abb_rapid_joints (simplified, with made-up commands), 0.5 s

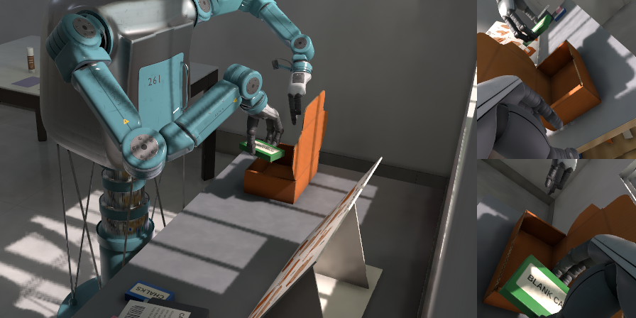R joints 54 15 -54 109 56 -83 -4, 414 34 153, 0 -1 -100, 26 97 -1, 50, tips 15 13 125, 21 78 125, 4 78 125. L joints 35 94 -54 112 130 -40 -81, 366 366 112, 11 -6 -99, -34 94 -9, 18, tips 15 -24 124, 15 -69 125, 6 -44 74. Torso joints 300. Base. Camera 991 -1230 763, -41 81 -42, 88 47 5
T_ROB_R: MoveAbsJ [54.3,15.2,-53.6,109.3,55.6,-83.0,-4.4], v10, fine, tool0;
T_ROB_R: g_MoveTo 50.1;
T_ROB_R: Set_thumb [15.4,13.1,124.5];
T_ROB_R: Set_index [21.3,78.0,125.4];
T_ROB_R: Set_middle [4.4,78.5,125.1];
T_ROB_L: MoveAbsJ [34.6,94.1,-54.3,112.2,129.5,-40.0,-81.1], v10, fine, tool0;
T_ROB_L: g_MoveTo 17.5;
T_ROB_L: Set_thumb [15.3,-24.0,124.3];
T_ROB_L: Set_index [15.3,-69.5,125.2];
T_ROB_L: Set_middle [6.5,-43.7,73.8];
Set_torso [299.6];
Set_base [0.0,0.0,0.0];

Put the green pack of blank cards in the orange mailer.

T_ROB_R: MoveAbsJ [58.5,0.0,-59.5,81.3,63.1,-74.7,-30.3], v300, fine, tool0;
T_ROB_R: g_MoveTo 35.2;
T_ROB_R: Set_thumb [16.1,33.8,121.4];
T_ROB_R: Set_index [20.9,64.7,123.3];
T_ROB_R: Set_middle [4.4,71.4,124.0];
T_ROB_L: MoveAbsJ [34.6,94.2,-54.3,112.3,129.6,-39.9,-81.2], v10, fine, tool0;
T_ROB_L: g_MoveTo 17.3;
T_ROB_L: Set_thumb [15.0,-24.7,124.5];
T_ROB_L: Set_index [15.2,-69.2,125.9];
T_ROB_L: Set_middle [6.4,-43.2,73.3];
Set_base [0.0,0.2,0.0];
